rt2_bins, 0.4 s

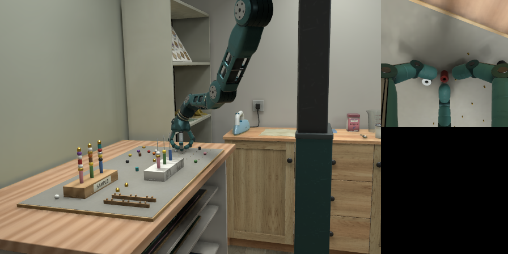R 473 -341 18, 0 0 -100, -98 21 0, 26, tips 0 -21 136, 18 11 136, -18 11 136. Base. Camera -109 1277 405, 31 -94 -16, -95 -31 -3

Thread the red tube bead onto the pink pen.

0 128 128 123 128 128 128 212 128 129 128 127 128 128 129 128 128 128 128 128
